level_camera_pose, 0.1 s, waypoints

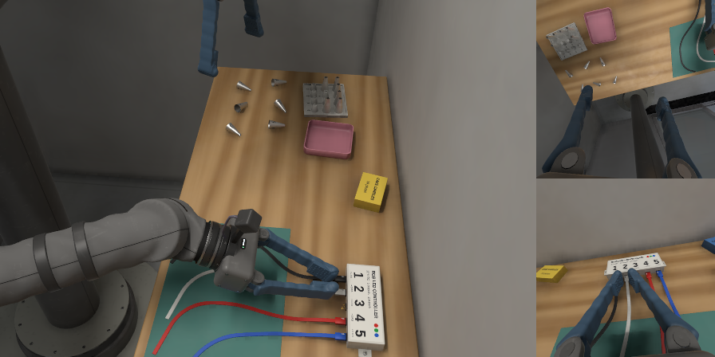R 91 651 438, 92 37 -8, -9 0 -100, 10. L -55 460 762, 0 100 0, -50 0 -86, 124. Camera 683, 1 71 71, 100 -1 0
R523663360592537492491500400010 L486615440500600500450500414124

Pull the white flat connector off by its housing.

R525666359592537492491501400010
